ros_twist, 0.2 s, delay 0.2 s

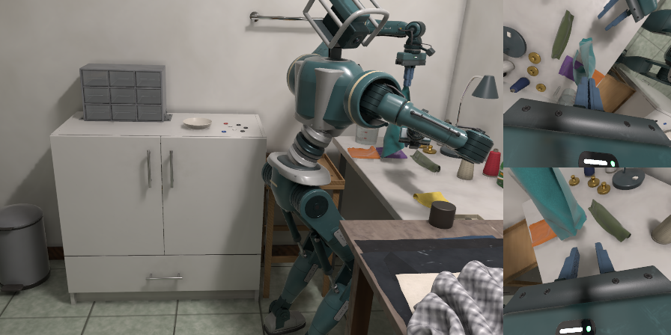R 400 -29 890, 51 64 -58, 78 -62 0, 31. L 436 96 1109, 0 0 -100, -100 2 0, 1. Base. Camera -842 -1400 1416, 36 87 -35, 93 -37 4

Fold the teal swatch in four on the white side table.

right_twist: {linear: {x: 0.019, y: 0.060, z: -0.005}, angular: {x: 0.05, y: -0.07, z: -0.30}}
right_gripper: {position: 0.034}
left_twist: {linear: {x: 0.009, y: 0.005, z: 0.004}, angular: {x: 0.00, y: 0.00, z: 0.24}}
left_gripper: {position: 0.000}
cmd_vel: {linear: {x: 0.000, y: 0.000}, angular: {z: 0.00}}
